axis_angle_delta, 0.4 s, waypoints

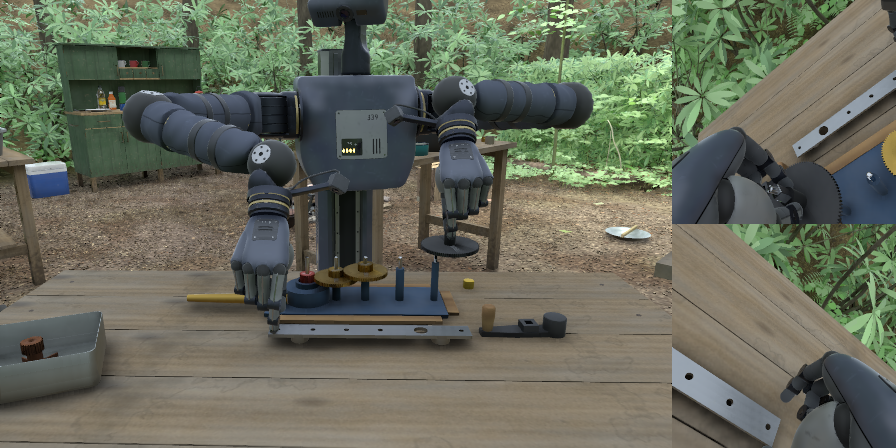R 649 -244 45, 0 0 -100, 98 -21 0, 30, tips 15 16 125, 15 77 125, 6 43 74, -10 41 66, -22 39 59. L 582 37 134, -1 0 -100, -98 21 1, 4, tips 15 -33 124, 16 -60 126, 7 -45 62, -10 -43 56, -22 -42 51. Base. Camera 1305 -274 360, -95 17 -27, 18 98 -1

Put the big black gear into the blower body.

right position: 0.0 0.0 0.0; rotation: 0.92 -0.38 -0.13 0.2; gripper: 2.8; thumb: 0.0 0.2 0.0; index: 0.0 -0.1 0.0; middle: 0.0 0.1 0.0; little: 0.0 0.0 0.0
left position: -2.1 -7.1 -0.4; rotation: -0.54 -0.21 0.82 0.6; gripper: 0.0; thumb: 0.2 -1.8 -0.7; index: 0.3 1.9 -0.7; middle: 0.0 0.0 0.0; ring: 0.0 0.0 0.0; little: 0.0 0.0 0.0
base: 0.0 0.0 0.0
